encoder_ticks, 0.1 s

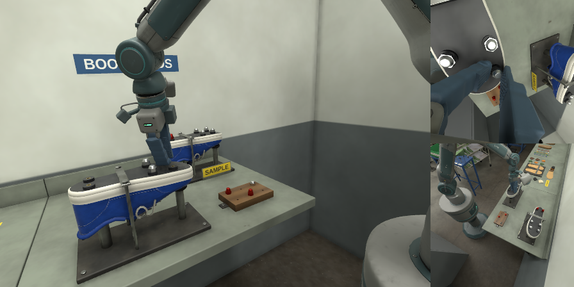R joints -23 27 98 -23 50 171, 598 162 189, 24 -23 -94, 68 -66 33, 21. Torso joints 135. Camera 88 420 353, 74 -63 -25, -66 -75 -7
1783,2354,3159,1783,2617,3999,21,135

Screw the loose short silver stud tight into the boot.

1782,2353,3159,1784,2616,3995,21,135
